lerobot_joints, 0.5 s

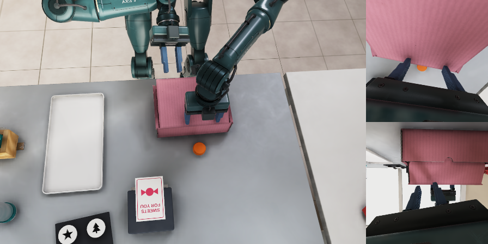R joints 49 22 -95 118 -22 -96 78, 440 -23 925, 93 2 -36, -11 97 -22, 30. L joints 71 6 -76 51 66 -84 43, 591 54 879, 7 0 -100, 0 100 0, 80. Torso joints 432. Base. Camera 907 -75 1635, -38 9 -92, 10 99 5
{"right_j1.pos": 48.6, "right_j2.pos": 22.1, "right_j3.pos": -94.8, "right_j4.pos": 117.8, "right_j5.pos": -22.2, "right_j6.pos": -95.5, "right_j7.pos": 77.9, "right_grip.pos": 27, "left_j1.pos": 71.2, "left_j2.pos": 6.4, "left_j3.pos": -76.4, "left_j4.pos": 50.8, "left_j5.pos": 65.9, "left_j6.pos": -83.7, "left_j7.pos": 42.9, "left_grip.pos": 73, "t1.pos": 432.0, "forward.pos": 0.0, "left.pos": 0.0, "turn_left.pos": 0.0}

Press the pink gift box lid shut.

{"right_j1.pos": 58.3, "right_j2.pos": 21.2, "right_j3.pos": -88.4, "right_j4.pos": 115.0, "right_j5.pos": 1.9, "right_j6.pos": -93.8, "right_j7.pos": 56.2, "right_grip.pos": 27, "left_j1.pos": 70.8, "left_j2.pos": 6.2, "left_j3.pos": -76.5, "left_j4.pos": 50.3, "left_j5.pos": 65.9, "left_j6.pos": -83.4, "left_j7.pos": 42.8, "left_grip.pos": 73, "t1.pos": 432.4, "forward.pos": -0.1, "left.pos": 0.2, "turn_left.pos": 0.0}
